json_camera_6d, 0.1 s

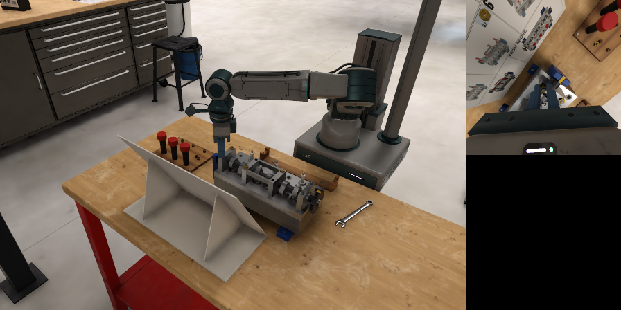R -36 -9 1066, -1 81 58, -9 -58 81, 12. Base. Camera 783, 0 -81 -58
{"arm": {"position": [-0.036, -0.009, 1.066], "rotation": [-0.996, 0.043, -0.079, -0.089, -0.580, 0.809], "gripper": 0.012}, "base": [0.000, 0.000, 0.000]}

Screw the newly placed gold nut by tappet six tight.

{"arm": {"position": [-0.034, -0.011, 1.064], "rotation": [-0.999, 0.011, -0.033, -0.033, -0.583, 0.812], "gripper": 0.027}, "base": [0.000, 0.000, 0.000]}
